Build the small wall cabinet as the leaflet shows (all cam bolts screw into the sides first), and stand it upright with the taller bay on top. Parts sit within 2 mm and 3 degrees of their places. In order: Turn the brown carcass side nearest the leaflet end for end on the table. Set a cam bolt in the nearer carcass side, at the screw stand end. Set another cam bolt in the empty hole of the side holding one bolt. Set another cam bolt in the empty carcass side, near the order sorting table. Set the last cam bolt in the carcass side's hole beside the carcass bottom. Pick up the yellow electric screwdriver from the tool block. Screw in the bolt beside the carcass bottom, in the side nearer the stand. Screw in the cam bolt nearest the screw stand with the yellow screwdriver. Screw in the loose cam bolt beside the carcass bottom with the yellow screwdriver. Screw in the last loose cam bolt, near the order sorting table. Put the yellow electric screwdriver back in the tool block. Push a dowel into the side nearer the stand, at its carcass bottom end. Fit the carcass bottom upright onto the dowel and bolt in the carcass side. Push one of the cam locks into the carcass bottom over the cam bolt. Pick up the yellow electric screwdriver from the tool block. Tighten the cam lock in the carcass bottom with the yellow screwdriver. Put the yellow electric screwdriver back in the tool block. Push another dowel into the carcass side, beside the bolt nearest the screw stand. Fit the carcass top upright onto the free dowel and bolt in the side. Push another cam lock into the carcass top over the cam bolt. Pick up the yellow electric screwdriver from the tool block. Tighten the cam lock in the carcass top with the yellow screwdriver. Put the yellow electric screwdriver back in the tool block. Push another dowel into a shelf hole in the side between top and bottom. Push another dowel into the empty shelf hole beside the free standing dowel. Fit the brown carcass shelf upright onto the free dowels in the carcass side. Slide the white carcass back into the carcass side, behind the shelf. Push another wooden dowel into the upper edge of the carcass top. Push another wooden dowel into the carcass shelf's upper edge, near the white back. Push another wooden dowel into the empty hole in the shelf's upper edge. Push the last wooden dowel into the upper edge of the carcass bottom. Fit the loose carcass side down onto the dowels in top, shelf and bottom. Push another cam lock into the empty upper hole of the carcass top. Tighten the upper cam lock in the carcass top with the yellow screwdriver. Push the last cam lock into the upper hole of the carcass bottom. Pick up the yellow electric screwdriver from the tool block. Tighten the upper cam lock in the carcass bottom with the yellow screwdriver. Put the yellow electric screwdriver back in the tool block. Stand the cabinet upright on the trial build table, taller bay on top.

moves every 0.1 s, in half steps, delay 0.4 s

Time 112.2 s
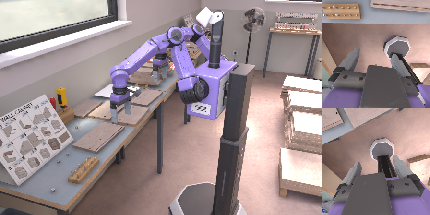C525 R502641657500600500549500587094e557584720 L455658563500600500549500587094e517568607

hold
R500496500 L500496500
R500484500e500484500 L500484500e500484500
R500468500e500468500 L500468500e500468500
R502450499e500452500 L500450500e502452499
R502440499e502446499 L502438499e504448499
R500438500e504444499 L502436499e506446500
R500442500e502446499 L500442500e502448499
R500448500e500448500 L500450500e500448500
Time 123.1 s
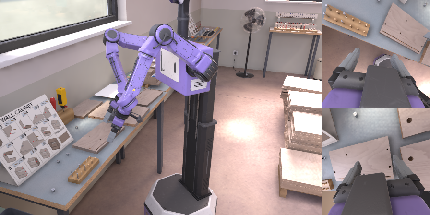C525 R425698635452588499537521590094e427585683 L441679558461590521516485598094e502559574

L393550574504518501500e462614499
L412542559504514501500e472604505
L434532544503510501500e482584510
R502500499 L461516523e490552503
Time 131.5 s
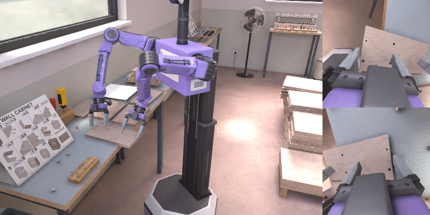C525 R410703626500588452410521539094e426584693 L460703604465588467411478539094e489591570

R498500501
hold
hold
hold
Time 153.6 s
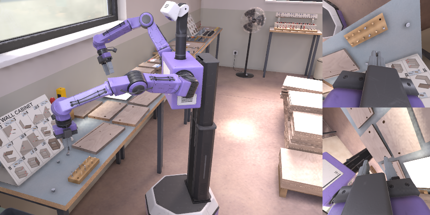C525 R419647699533589468436545562044e478566730 L395685532500600500421500438005e474609554

L503518556501418502500
L509518556500416500500
L515518554500416500500
L519518555500416500500e505472509
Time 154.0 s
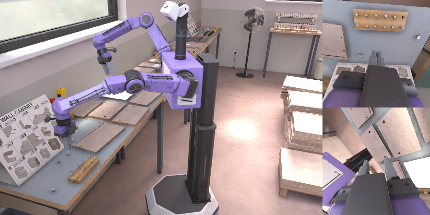C525 R419647699533589468436545562044e478566730 L392688541501600500461500408005e470610560

L526518555500418500500
L530518556500418500500e512466505
L535520556500418500500e511466509
L538520555500416500500e511468507
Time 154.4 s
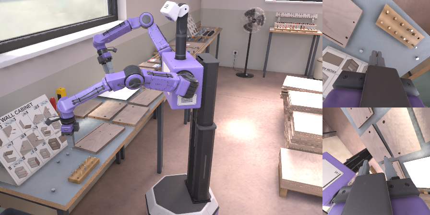C525 R419647699533589468436545562044e478566730 L394692551500600500510500401005e470606563

L542520554500418500500e511468507
L544518553500420500500e511468509
L543516549500426500500e511474507
L536514541500438500500e509480508
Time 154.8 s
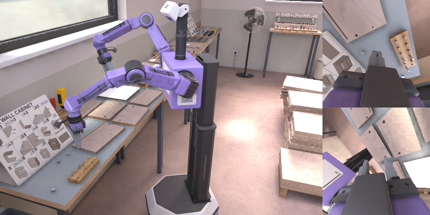C525 R419647699533589468436545562044e478566730 L399695561500600500556500417005e472600564

L529510531500452500500
R500498500 L516506518500472500500
hold
hold
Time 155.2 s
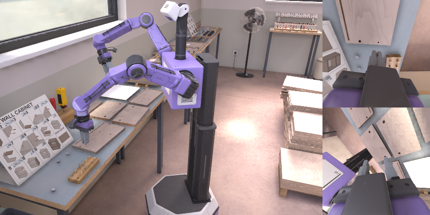C525 R420647699533589468436545562044e478566730 L406698570500600499588500452005e474594566

L500500500
hold
L500502500
L500512500
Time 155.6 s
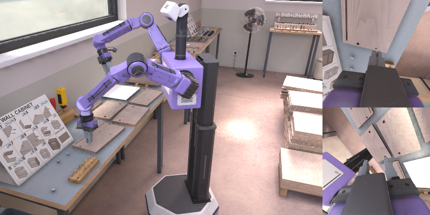C525 R419647699533589468436545562044e478566730 L409699573500600499594500467005e474592567

L499526498502500499500
L499530498
L499526498
L500518500
L501512502
L500506500
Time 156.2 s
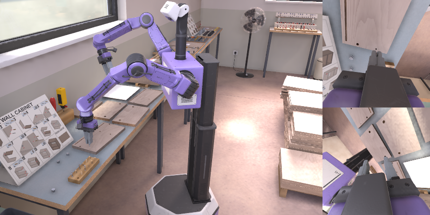C525 R420647699533589468436545562044e478566730 L409701573500600500594500467005e474593567

L500502500
hold
hold
L500502500500510500500
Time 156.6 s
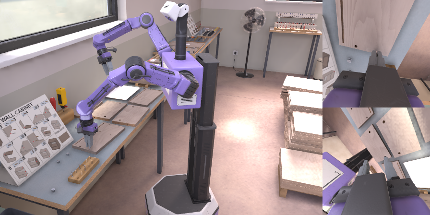C525 R419647699533589468436545562044e478566730 L409705573500600500595500467005e473596567

L500502500500528500500
L500504500500566500500
L500504500500602500500
L500504500501626502500e506512471
L499504498501634502500
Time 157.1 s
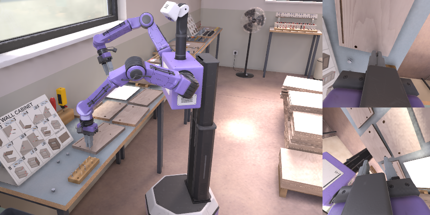C525 R420647699533589468436545562044e478566730 L409705573500600500593500465005e473596566

L500504500501636502500
L500504500500636500500
L500502500500636500500e504514478
L500502500502630499514
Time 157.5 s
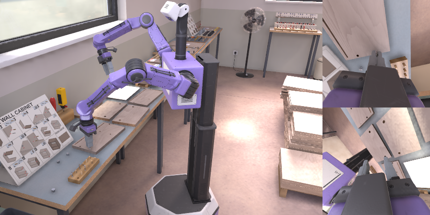C525 R420646699533589468436545562044e478566730 L409705573500600500558500418005e473598563

L500502500502592499500
L500502500500548500500
L500500500500514500500
hold
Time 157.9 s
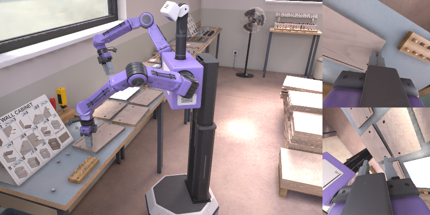C525 R420647699533589468436545562044e478566730 L409705573500600500480500402005e474600558

hold
L500500500
hold
hold
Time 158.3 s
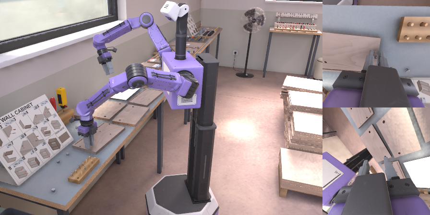C525 R419647699533589468436545562044e478566730 L409706573500600500451500413019e475601556

L503470495
L505444482500498500500
L514434443500492500500
L524452402500486500500
L532470368500484500500e550480445
L534480355500482500500
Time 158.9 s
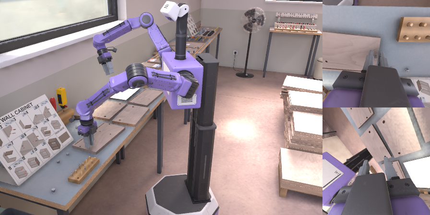C525 R419647699533589468436545562044e478566730 L409704572500600500452500412019e475601556

L533482353499482498500
L534482355499482498500
L535482357497482499500
L536482354498482501500
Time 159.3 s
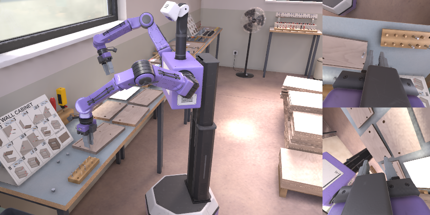C525 R420647699533589468436546562044e478566730 L413695556500600501458500409019e482596549

L534484355498482501500
L534484355500482500500e526520469
L532484362499482498500
L529486373499484498500
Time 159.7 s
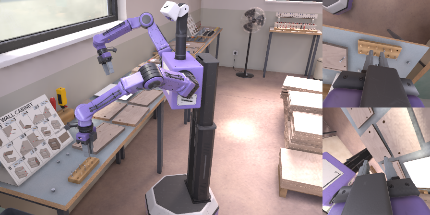C525 R420647699533589468436546562044e478566730 L420691527500600500470500405019e493596537

L526488395497486499500
L519490421498490501500
L511494455498494501500
hold
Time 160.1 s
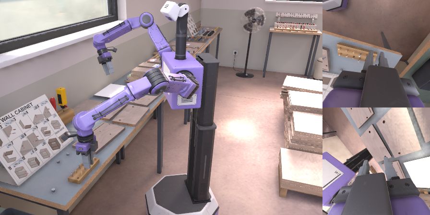C525 R420646699533589468436545562044e478566730 L425689505500600501479501402019e496599533

L501500497
L500500500
hold
B500500499
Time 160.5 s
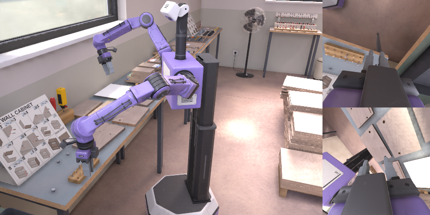C525 R420646699533589468436545562044e478566730 L428688492500600500485500401019e497604530

B500500489
B500500471
R499500504 L497498505 B500500453
B500500446
B500500450
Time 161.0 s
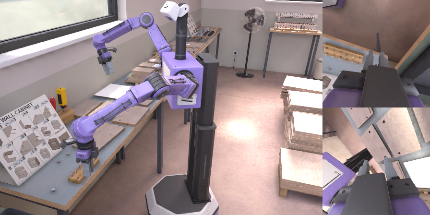C525 R420647699533589468436545562044e478566730 L428688492500600500485500401019e497604530

B500500465
B500500485
R501498491 L503502491
L502502493
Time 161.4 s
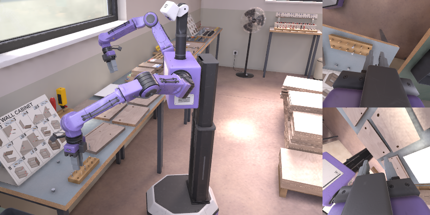C525 R425647712529589465443545569044e487566737 L411688506500600500474500403019e484604536

hold
hold
hold
hold
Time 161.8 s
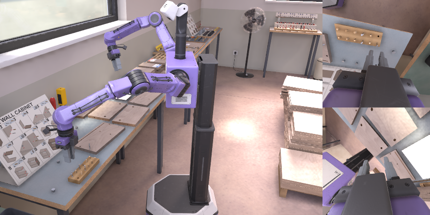C525 R430646720526589463448546572044e493566740 L402687515500600499468500405019e476604540

hold
L499504498
L500524500
L499544503
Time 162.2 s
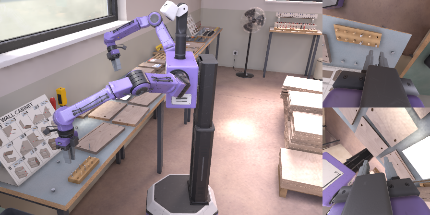C525 R429647719527589463448545572044e492566740 L402687514500600500468500405019e477604540

L501556502
L498552501
L500534500
hold
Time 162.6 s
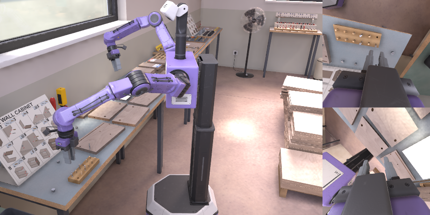C525 R429647719527589463448545572044e492566740 L402688514500600500468500405019e477604540

L500502500
hold
hold
L500514500502500499500
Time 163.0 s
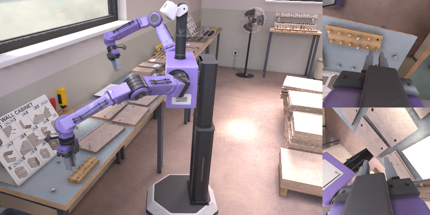C525 R429647719527589463448545572044e492566740 L402697514500600500468500405019e475609540

L499526503
L499536503
L499534503
L500530500
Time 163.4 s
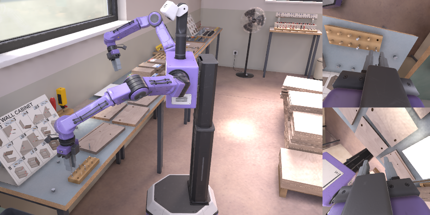C525 R429647719527589463448545572044e492566740 L402698514500600500468500405019e475609540

L500526500
L500516500
hold
L500502500
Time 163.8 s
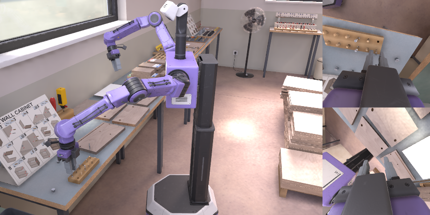C525 R429647719527589463448545572044e492566740 L402703515501600501468501405019e473613540

L500500500500500500481
hold
hold
hold
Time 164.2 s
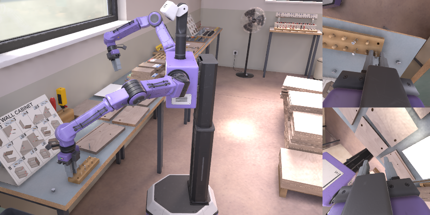C525 R429647719527589463448545572044e492566740 L402706515500600501468501405019e473615541

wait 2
L502464499
L503428501499500503500
L504384505
L508370518498504501500e534416500
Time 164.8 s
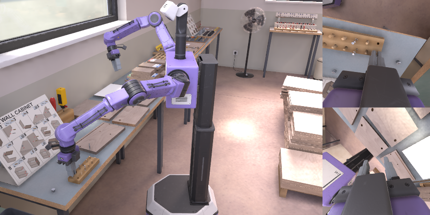C525 R429647719527589463448545572044e492566740 L402706515500600501468501405005e473615541

L517386555499520498500
L529420598499536498500
L539468630499548498500
L544500646501554497500
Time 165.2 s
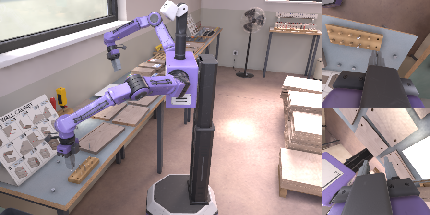C525 R429647719527589463448545572044e492566740 L402694515499600500468500405005e476608539

L546520651501556497500
L544528654501556497500e505470517
L544528654502556499500e497472524
L546528653502556499500
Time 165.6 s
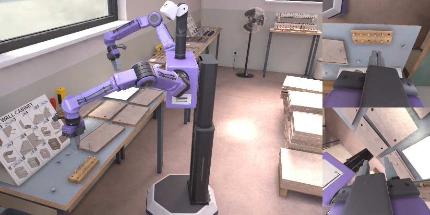C525 R429647719527589463448546572044e492566740 L407681531499600499449499414005e484594539

L546528653502556499500
L546528653500558500500
L546528653500558500500
L546528653502556499500
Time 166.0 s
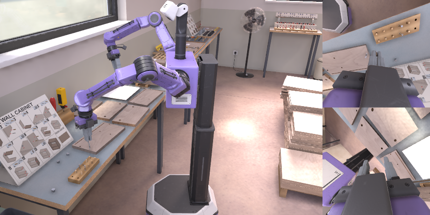C525 R429647719527589463448545572044e492566740 L414685558499600499424499436005e485588542

L544528654502556499500e451494566
L544528654502556499500e446498576
L546528653502558499500e445502584
L546528653502556499500e446510588
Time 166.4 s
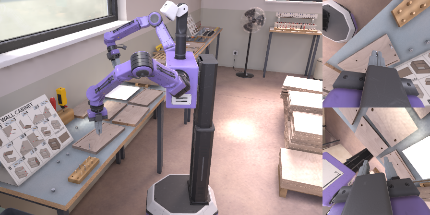C525 R429646719527589463448545572044e492566740 L422690584499600499406499465005e481586548

L544528647501554497500e449514592
L542526640502550499500
L535522617502542499500
L528516590502532499500
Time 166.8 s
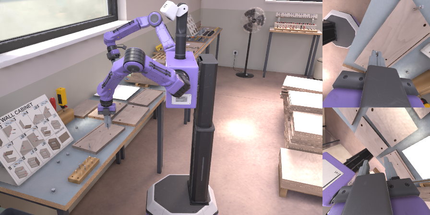C525 R429647719527589463448545572044e492566740 L429694610499600499400499498005e472585560

L517510553502520499500
hold
hold
hold
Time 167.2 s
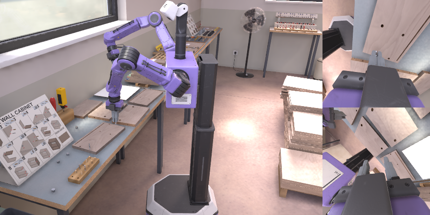C525 R429647719527589463448545572044e492566740 L436699633499600499404500526005e465587576

hold
L502514499
L502526499
L503532497
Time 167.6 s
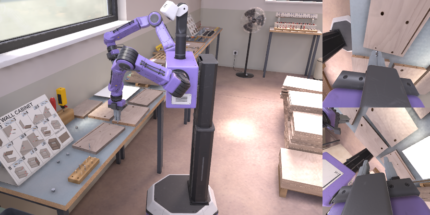C525 R429647719527589463448545572044e492566740 L437700637500600500405500533005e463589580

L501526497
L501518497
L500512500
hold
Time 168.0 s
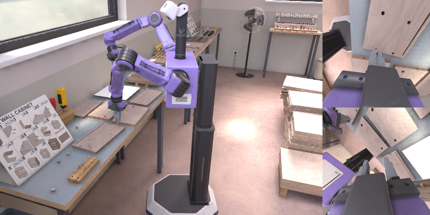C525 R429647719527589463448545572044e492566740 L438702637500600500405500533005e462590580

L500504500
hold
hold
L500502500500512500500
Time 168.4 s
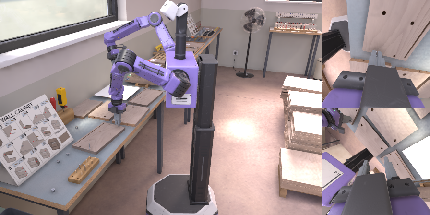C525 R429647719527589463448545572044e492566740 L438705637500600500405500532005e461592581

L500502500500530500500
L500502500500566500500e499504496
L500502500500600500500
L500502500500626500500
L500502500500636500500e497510490
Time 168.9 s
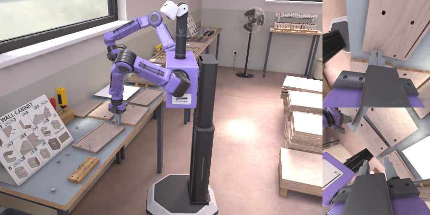C525 R429647719527589463448545572044e492566740 L438705637500600500407500536005e461592581

L500502500500638500500
L500502500500638500500
L500502500500636500500
L500502500500628500514e496508495
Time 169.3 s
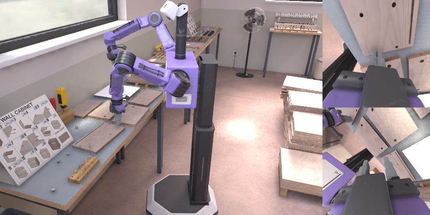C525 R429647719527589463448545572044e492566740 L438705637500600500442500582005e460593580

L498502501500592500500
hold
hold
hold
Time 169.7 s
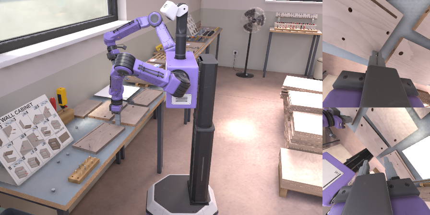C525 R429647719527589463448545572044e492566740 L438706637500600500520500598005e460595578

hold
L500500500500500500500
hold
hold
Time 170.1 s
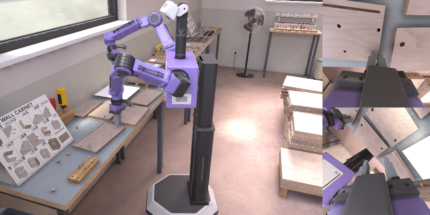C525 R429647719527589463448545572044e492566740 L438706637500600500548500587019e460595578

hold
Le504490511
L502500499e507480523
L500492500e512470530
L493462504503498503500e520460510
L474432512509496510500
L437416532525490526500
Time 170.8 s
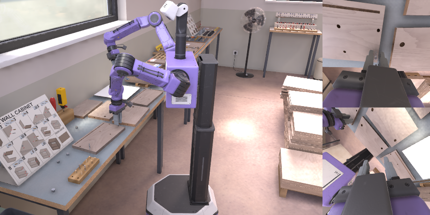C525 R429647719527589463448545572044e492566740 L438706637500600500548500587019e460595578

L400412555540484542500
L377408570554480550500
L375398577562482550500e522478476
L386382578567486546500e521480474
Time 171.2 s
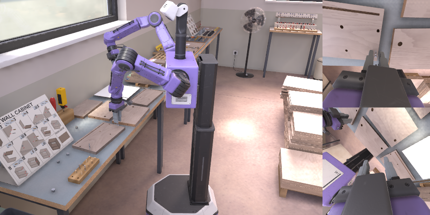C525 R429647719527589463448546572044e492566740 L436701638498600502548499588019e463589580

L403368577570492543500
L424352572572500536500
L446344567572510530500
L469334560570518524500
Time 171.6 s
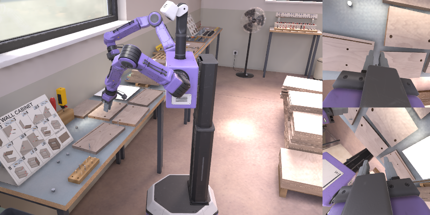C525 R429647719527589463448545572044e492566740 L418685648471592527540486591019e467584575

L493330550569528520500
L523328539563538514500e536474474
L554334525555550508500e549446495
L589352503539564498500e557436501
